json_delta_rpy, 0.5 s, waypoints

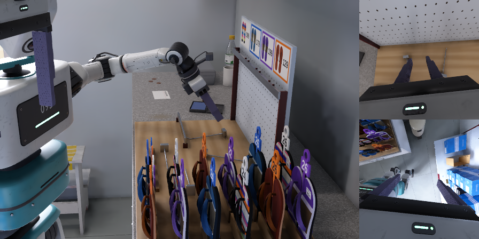R 311 -312 1345, 0 0 -100, 0 -100 0, 128. L 437 578 1040, 48 25 -84, 46 -89 0, 47. Base. Camera 702 -836 1572, -25 90 -36, 96 28 1

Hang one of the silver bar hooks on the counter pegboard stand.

{"right": {"position": {"x": -0.1, "y": 0.0, "z": 0.0}, "rotation": {"roll": -0.1, "pitch": 0.0, "yaw": 0.0}}, "left": {"position": {"x": -36.1, "y": 52.4, "z": -63.5}, "rotation": {"roll": 4.5, "pitch": -8.5, "yaw": -0.1}, "grip": 0.15}}
